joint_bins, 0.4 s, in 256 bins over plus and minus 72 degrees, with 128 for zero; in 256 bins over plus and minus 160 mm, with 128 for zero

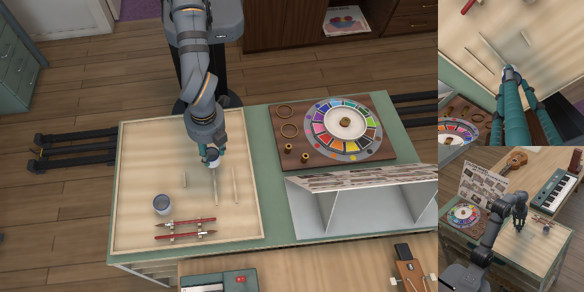R joints -8 7 36 86 -19 69 -21, 630 28 92, 0 0 -100, 6 -100 0, 48. Torso joints 688. Base. Camera 1062 65 880, -50 -1 -87, 9 99 -7

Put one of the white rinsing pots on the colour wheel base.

115 120 123 137 130 124 133 78 128 128 128 128
